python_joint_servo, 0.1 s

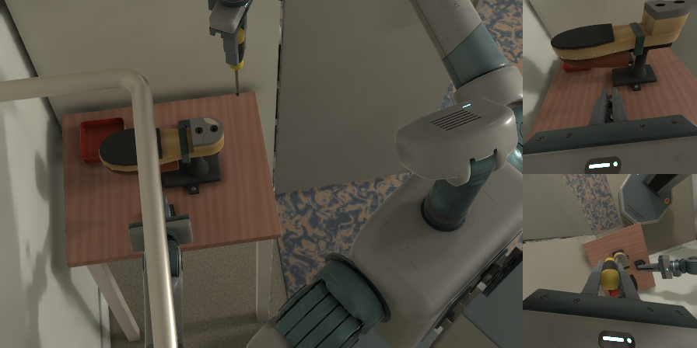R joints 107 21 -84 93 106 -101 -132, 585 -52 417, 1 -1 -100, -45 89 -1, 31. L joints 8 40 -25 122 -147 53 9, 589 192 68, 68 -44 -59, -54 -84 1, 10. Torso joints 710. Base. Camera -95 530 1586, 34 -33 -88, -68 -73 1
right.servo_j([1.861, 0.362, -1.466, 1.632, 1.848, -1.760, -2.304])
right.gripper.move(0.031)
left.servo_j([0.133, 0.690, -0.444, 2.131, -2.559, 0.918, 0.157])
left.gripper.move(0.010)
torso.move(0.710)
base.move(0.000, 0.000, 0.000)

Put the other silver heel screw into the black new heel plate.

right.gripper.move(0.000)
left.servo_j([0.104, 0.662, -0.438, 2.098, -2.612, 0.892, 0.161])
left.gripper.move(0.006)
